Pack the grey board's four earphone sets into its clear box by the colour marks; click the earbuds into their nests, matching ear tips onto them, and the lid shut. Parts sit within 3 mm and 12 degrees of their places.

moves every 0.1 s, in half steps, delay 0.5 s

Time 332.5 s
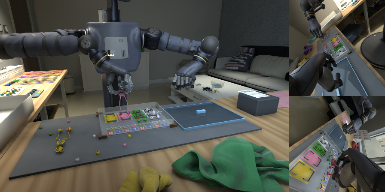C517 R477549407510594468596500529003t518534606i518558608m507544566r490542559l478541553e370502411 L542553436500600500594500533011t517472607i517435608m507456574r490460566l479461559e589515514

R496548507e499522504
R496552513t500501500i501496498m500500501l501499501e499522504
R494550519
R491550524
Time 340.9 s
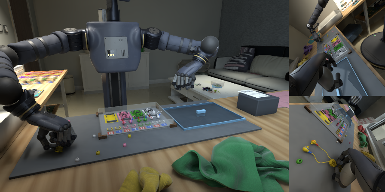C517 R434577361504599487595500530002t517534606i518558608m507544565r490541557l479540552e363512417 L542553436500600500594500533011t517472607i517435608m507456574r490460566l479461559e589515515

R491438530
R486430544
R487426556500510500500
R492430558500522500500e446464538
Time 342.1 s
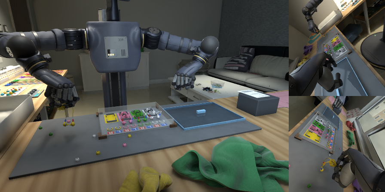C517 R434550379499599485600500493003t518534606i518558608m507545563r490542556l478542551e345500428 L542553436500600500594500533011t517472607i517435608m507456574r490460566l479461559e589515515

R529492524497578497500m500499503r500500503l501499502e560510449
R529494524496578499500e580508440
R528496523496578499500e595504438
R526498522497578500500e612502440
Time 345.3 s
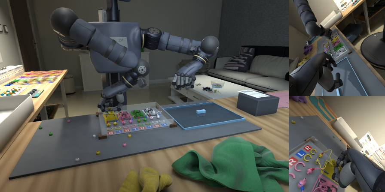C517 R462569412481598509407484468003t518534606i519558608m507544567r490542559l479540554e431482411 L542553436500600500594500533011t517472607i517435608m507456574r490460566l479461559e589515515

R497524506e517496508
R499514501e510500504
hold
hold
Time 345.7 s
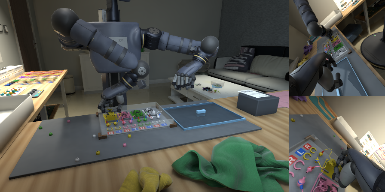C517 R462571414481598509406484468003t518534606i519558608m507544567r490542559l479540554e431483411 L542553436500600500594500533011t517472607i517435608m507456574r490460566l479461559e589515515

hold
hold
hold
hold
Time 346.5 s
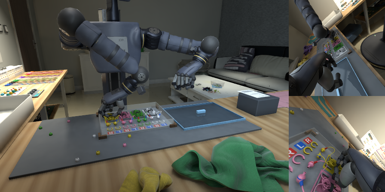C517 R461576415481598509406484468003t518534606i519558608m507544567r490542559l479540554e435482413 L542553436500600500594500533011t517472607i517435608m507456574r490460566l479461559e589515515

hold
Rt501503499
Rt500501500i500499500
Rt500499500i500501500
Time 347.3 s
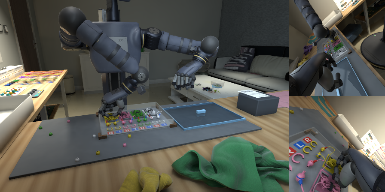C517 R461576416481598509406484468003t518533607i519558608m507544567r490542559l479540554e436481414 L542553436500600500594500533011t517472607i517435608m507456574r490460566l479461559e589515515

Rm500500505r500499504l500500503
Rm500500506r500499504l500500503
Ri499502500r500499503
Rm499500503r500500502l500500502
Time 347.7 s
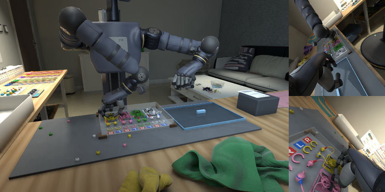C517 R461576416481598509406484468007t518530607i519561608m507544567r490542559l479540554e436481414 L542553436500600500594500533011t517472607i517435608m507456574r490460566l479461559e589515515

Ri499502500r500500502
hold
Rl500499501
hold
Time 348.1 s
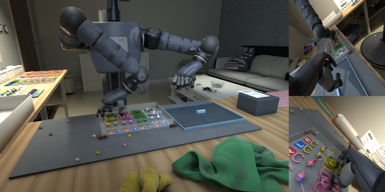C517 R462576416481598509407484468011t517528606i518564608m507544572r490541563l478540557e436481414 L542553436500600500594500533011t517472607i517435608m507456574r490460566l479461559e589515515

Rt500500501
Rl501499501
R499492499
R499474499i500501501
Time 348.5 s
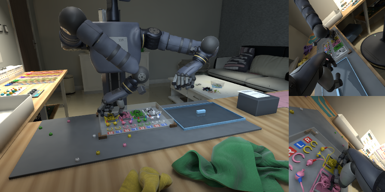C517 R462576416480598509407484468011t517528606i518565607m506544574r490541566l478540558e436481414 L542553436500600500594500533011t517472607i517435608m507456574r490460566l479461559e589515515

R500458500e481478497
R500446500i500499500e476472497
R500444500
R500450500
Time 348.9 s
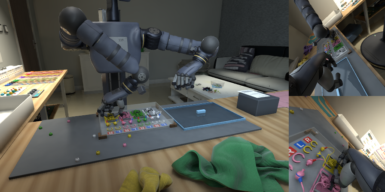C517 R462576416480598509407484468011t517528607i517565607m506544574r490541566l479539559e437481414 L542553436500600500594500533011t517472607i517435608m507456574r490460566l479461559e589515515

R500464500
R500482500
hold
hold
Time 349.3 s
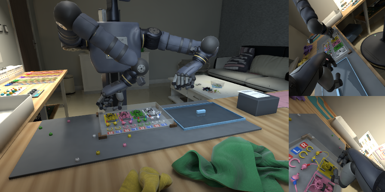C517 R461566416481598509406485468012t517528607i517566608m506544574r490541566l479539560e433477413 L542553436500600500594500533011t517472607i517435608m507456574r490460566l479461559e589515514

hold
Rt500498503i499503505
Rt501489512i498514514
Rt502474517i497529516
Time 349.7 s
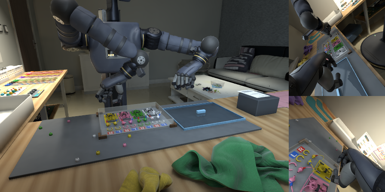C517 R462560416481598509406484468011t517528607i517566608m506544574r490541566l479539560e431472414 L542553436500600500594500533011t517472607i517435608m507456574r490460566l479461559e589515514

Rt500466513i498533510
Rt498473504i500521502
Rt496485499i501511499
Rt497493498
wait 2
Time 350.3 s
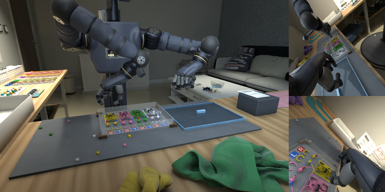C517 R462560416481598509406484468031t519517619i515581622m506544574r490541566l479539560e431472414 L542553436500600500594500533011t517472607i517435608m507456574r490460566l479461559e589515515

hold
hold
hold
hold
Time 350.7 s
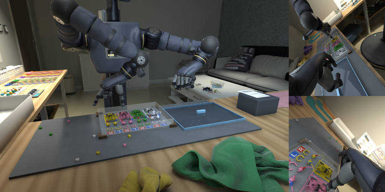C517 R462560416481598509406484468070t515489623i515605624m506544574r490541566l479539560e431472414 L542553436500600500594500533011t517472607i517435608m507456574r490460566l479461559e589515515

R501500496500482500500t500512502i500489502
R503500494501460499500t500518502i500483502
R504500490500436497500t500516501i500485501
R504500487500418497500t500511500i500489500
R505500486500408497500t500511500i500490500e460494487
R506500484501406496500t500514500i500489500e435516473
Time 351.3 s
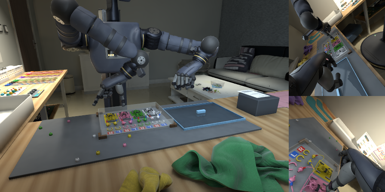C517 R462560416481598509407484467072t515488623i515605624m506544574r490541566l479539560e431472414 L542553436500600500594500533011t517472607i517435608m507456574r490460566l479461559e589515515

R506502481502408491500t500512500i500489500e407532466
R505500477502408489500t500509500i500488500e390532472
R505500474504410487500t500509500i500488500e376510484
R506500470508410483500t500509500i500494500e366492501
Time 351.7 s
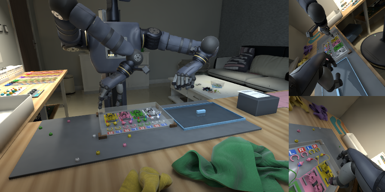C517 R463560413480598499435486425043t515507624i515586626m506544574r490541566l479539560e430468415 L542553436500600500594500533011t517472607i517435608m507456574r490460566l479461559e589515515

R508502464517414475500t500504500i500495500e333522510
R508502456526424469500e324560520
R505502450528448469500t500505498i500492498m500500499l500501499e369552524
R505502456526470475500t500502500i500499500m501500500l500501500
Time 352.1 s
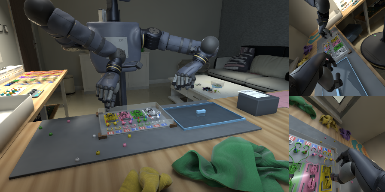C517 R465560408490599490497490401022t515521625i515572626m506544574r490541566l479539560e412473409 L542553436500600500594500533011t517472607i517435608m507456574r490460566l479461559e589515515

R507498474515488484500i500501500
R504498490507498493500m500500501
hold
hold
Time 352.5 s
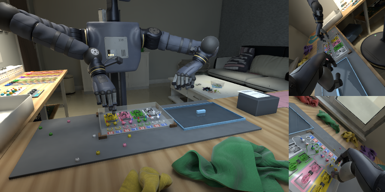C517 R467561401510599504552498415013t515526625i515566626m506544574r490541566l479539560e380478410 L541553436500600500594500533011t517472607i517435608m507456574r490460566l479461559e589515515

Rl500499500
hold
hold
R503516503
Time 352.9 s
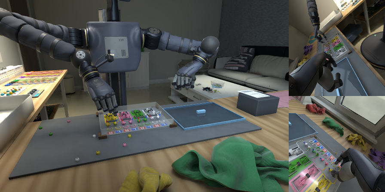C517 R469561397519597515560501420011t515528625i516565626m506544574r490541566l479540560e371480412 L542553436500600500594500533011t517472607i517435608m507456574r490460566l479461559e589515515

R506530505
R504538504
R501536501
R500534500
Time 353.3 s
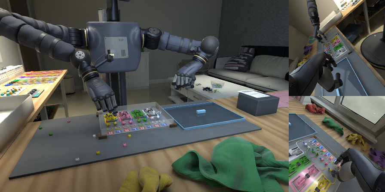C517 R469561397519597515559501420011t515528625i516565626m506544575r490541566l479539560e371480413 L542553436500600500594500533011t517472607i517435608m507456574r490460566l479461559e589515515

R500528500
R500518500
hold
hold
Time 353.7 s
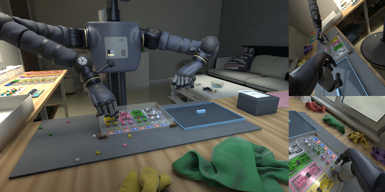C517 R469567398519597515559501419011t515528625i516565626m506544575r490541566l479539560e372484411 L542553436500600500594500533011t517472607i517435608m507456574r490460566l479461559e589515515

hold
Rt500506500i500495500
hold
Rt500506500i500494500
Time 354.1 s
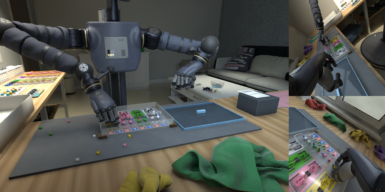C517 R469572398519597515559501419011t515528625i516565626m506544575r490541566l479539560e373489410 L542553436500600500594500533011t517472607i517435608m507456574r490460566l479461559e589515515

Rt500506500i500494500
Rt500506500i501494500
Rt501504498i501495498m500500499
Rt501505497i501494497m500500497r500500497l501501498
hold
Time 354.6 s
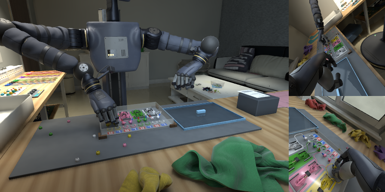C517 R469572398519597515559501419004t515533625i516561626m506544575r490541566l479539560e373489410 L542553436500600500594500533011t517472607i517435608m507456574r490460566l479461559e589515515

Rt501509498i501492498m500500497r500500497l501500497
Rm500500497r500500497l500500498
Rm500500497l500500498
Rm500500497r500500497l500500498
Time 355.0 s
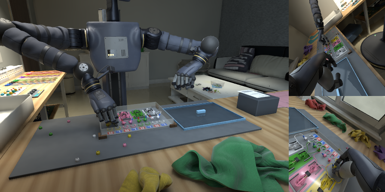C517 R469572398519597515559501419001t515535625i516558626m506544574r490541566l479539560e373489410 L542553436500600500594500533011t517472607i517435608m507456574r490460566l479461559e589515515

Rm500500497l500501498
Rt500504499i500496499m500500499r500500499l500500499
Rt500500499i500501500m500500502r500500501l500500501
Rt500498500i500501500m500500502
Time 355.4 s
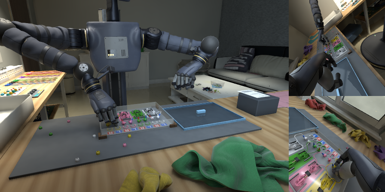C517 R469572398519597515559501419000t515536625i516558626m506544570r490541562l479539556e373489410 L542553436500600500594500533011t517472607i517435608m507456574r490460566l479461559e589515515

Rt500497500i500503500
Rt500496500i499504499
Rt500494500i499506500m500500501r500500502l500500501
Ri499505500m500500502l500500502
Rm500500502r499500503l501499502
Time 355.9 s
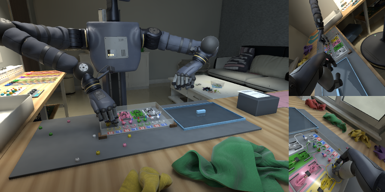C517 R469572398519597515559501419000t515536625i516558626m506544568r491540560l479540555e373489410 L542553436500600500594500533011t517472607i517435608m507456574r490460566l479461559e589515515

Rt500499500i500501500m500500502l501499502
Rm500500502r500500502l500500502
Rr500500502
Rm500500502
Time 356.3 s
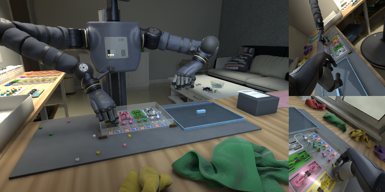C517 R469572398519597515559501419007t515531624i515562625m506544570r491540561l479540556e373489410 L542553436500600500594500533011t517472607i517435608m507456574r490460566l479461559e589515515

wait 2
R500482500e501482501
R500462500e499466504
R500448500e495460509
R500450492497500503500e499462507
R497464456489500515500e521456501
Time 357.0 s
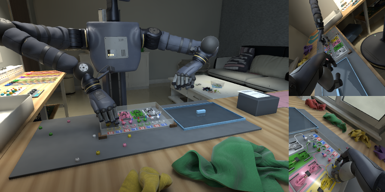C517 R469572398519597515559501419011t515528625i515565626m507544574r490540566l478539559e373489410 L542553436500600500594500533011t517472607i517435608m507456574r490460566l479461559e589515515

R496480425481500526500e539464493
R496494425480500528500e536490490
R498498443484500520500
R496500469492500512500
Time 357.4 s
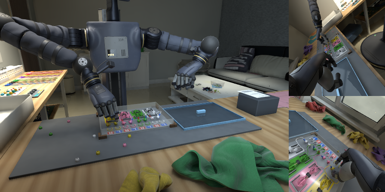C517 R469565398519597515559501419011t515528625i515565626m507544574r490540566l478539559e372484411 L542553436500600500594500533011t517472607i517435608m507456574r490460566l479461559e589515515

hold
hold
hold
hold
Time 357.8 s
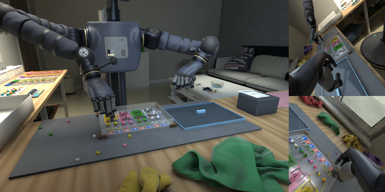C517 R468560385505600504559501419011t515528625i515565626m507544574r490540566l478539559e378478411 L542553436500600500594500533011t517472607i517435608m507456574r490460566l479461559e589515515

hold
hold
R503502532509488490500
R504504564520476478500
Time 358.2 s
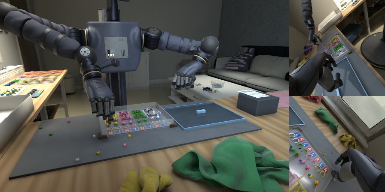C517 R468560381499600501559501419011t515528625i515565626m507544574r490540566l478539559e380477410 L542553436500600500594500533011t517472607i517435608m507456574r490460566l479461559e589515515

R503502571522472474500e451514515
R503500562519474477500
R503500538512484487500
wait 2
R500500500501500499500
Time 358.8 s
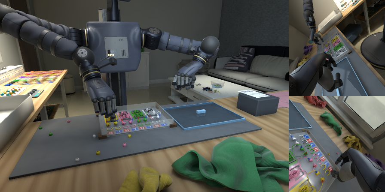C517 R468561388506599508566502425012t515528625i515565626m507544574r490540566l478539559e376479411 L542553436500600500594500533011t517472607i517435608m507456574r490460566l479461559e589515515

hold
hold
hold
R496500502500514500500
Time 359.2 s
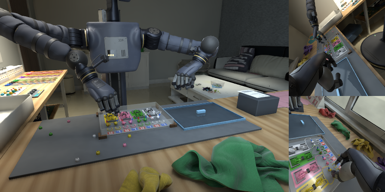C517 R469561397515597518575500434012t515528625i515565626m507544574r490540566l478539559e371480413 L542553436500600500594500533011t517472607i517435608m507456574r490460566l479461559e589515514

R490500502500530500500
R482500502500548500500
R479500499499558501500e493524499
R483500498499550501500e504514496
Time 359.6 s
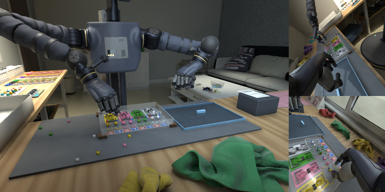C517 R469561397516597519575500434012t515528625i515565626m507544574r490540566l478539559e371480413 L542553436500600500594500533011t517472607i517435608m507456574r490460566l479461559e589515514

R490500499500536500500e507508495
R496500502500520500500
hold
hold
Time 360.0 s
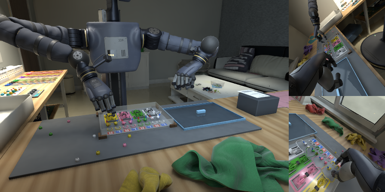C517 R467561397520597514555501416012t515528625i515565626m507544574r490540566l478539559e368485413 L542553436500600500594500533011t517472607i517435608m507456574r490460566l479461559e589515514

hold
hold
hold
hold
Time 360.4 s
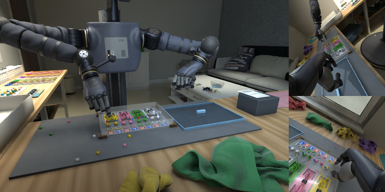C517 R465561396523597509534500406012t515528625i515565626m507544574r490540566l478539559e369487413 L542553436500600500594500533011t517472607i517435608m507456574r490460566l479461559e589515514

R507504501500480500500
R516508504500458500500
R523512505500442500500
R526518505501436499500e521472495
R520526502501454499500e524482492
R510532498500478500500e515506492
R501540501500492500500e512524492
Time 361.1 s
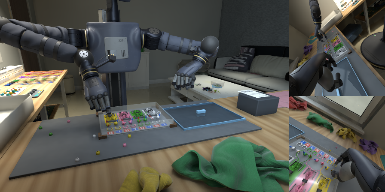C517 R465561397522597510540500408012t515528625i515565626m507544574r490540566l478539559e369487413 L542553436500600500594500533011t517472607i517435608m507456574r490460566l479461559e589515514

R500536500
R499522501
hold
hold
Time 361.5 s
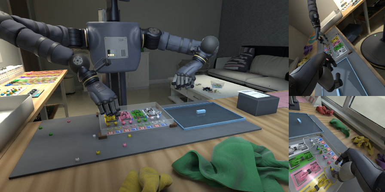C517 R470565398516597518572501431012t515528625i515565626m507544574r490540566l478539559e372483412 L542553436500600500594500533011t517472607i517435608m507456574r490460566l479461559e589515515

Rt500505500i500495500
Ri500494500
Rt500505500i501494500
Rt500505500i501493500
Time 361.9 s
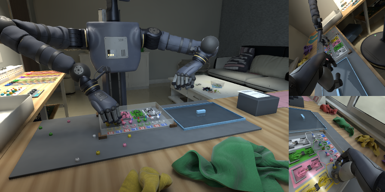C517 R470572398515597519575501434011t515528625i515565626m507544574r490540566l478539559e373488410 L542553436500600500594500533011t517472607i517435608m507456574r490460566l479461559e589515515

Rt500505500i501494500
Rt500503499i500495499
Rt501506498i501493497m500500497r500500497l501500498
hold
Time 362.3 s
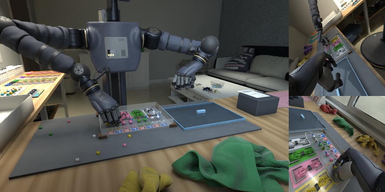C517 R470572398516597518575501434005t515532625i515560626m507544574r490540566l478539559e373488410 L542553436500600500594500533011t517472607i517435608m507456574r490460566l479461559e589515515

Rt501510497i501491497m500500497r500500497l501500497
Rt501508498i501493498m500500497r500500497
Ri501493499m500500497l500500498
Rt501507499m500500497r500501498l500501498
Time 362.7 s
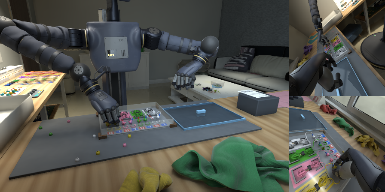C517 R470572398516597518575501434003t515534625i516558626m507544574r490540566l478539559e373488411 L542553436500600500594500533011t517472607i517435608m507456574r490460566l479461559e589515515

Ri501493498
hold
Rt501504499i501495499
Rt500501499i500499500
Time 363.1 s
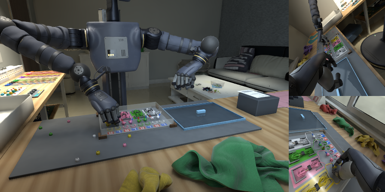C517 R470572398516597518575501434002t515534624i516557626m507544570r490540562l479539556e373488411 L542553436500600500594500533011t517472607i517435608m507456574r490460566l479461559e589515515

Rt500499500i500501500
Rt500498500i500502500
Rt500497500i499504500
Rt500495500i499507500m500500501r500500501l500499501
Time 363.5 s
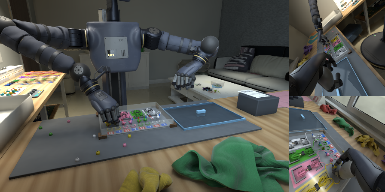C517 R470572398516597518575501434002t515534625i516557626m507544568r490541560l479540554e373488410 L542553436500600500594500533011t517472607i517435608m507456574r490460566l479461559e589515515

Ri499507499m500500502r500500502l500499502
Rt500499500l500499504
Ri500503499m500500502r500500502
Rt501502499i500499499m500500502r500500502
